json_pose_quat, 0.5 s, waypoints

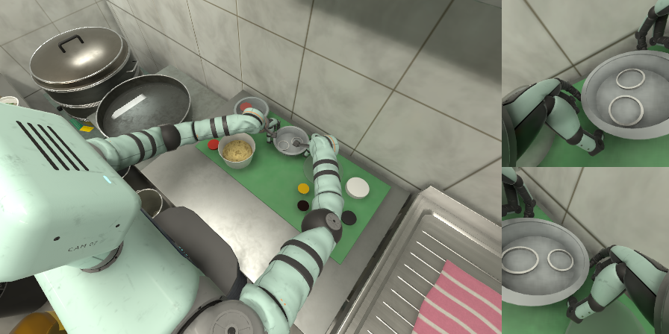R 655 -28 28, -7 25 -97, 97 26 0, 39, tips 13 4 97, 12 75 98, 5 37 62. L 618 108 27, 7 -24 -97, -96 -27 0, 39, tips 13 -4 97, 12 -75 98, 5 -37 62. Base. Camera 129 -221 803, 35 34 -87, 66 -75 -3
{"right": {"position": [0.655, -0.028, 0.028], "rotation": [0.102, -0.603, -0.787, -0.079], "gripper": 0.039, "thumb": [0.013, 0.004, 0.097], "index": [0.012, 0.075, 0.098], "middle": [0.005, 0.037, 0.062]}, "left": {"position": [0.618, 0.108, 0.027], "rotation": [0.078, 0.789, -0.601, 0.101], "gripper": 0.039, "thumb": [0.013, -0.004, 0.097], "index": [0.012, -0.075, 0.098], "middle": [0.005, -0.037, 0.062]}, "base": [0.000, 0.000, 0.000]}

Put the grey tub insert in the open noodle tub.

{"right": {"position": [0.652, -0.017, 0.029], "rotation": [0.102, -0.604, -0.787, -0.079], "gripper": 0.040, "thumb": [0.012, 0.004, 0.097], "middle": [0.005, 0.037, 0.063]}, "left": {"position": [0.621, 0.097, 0.028], "gripper": 0.040}}
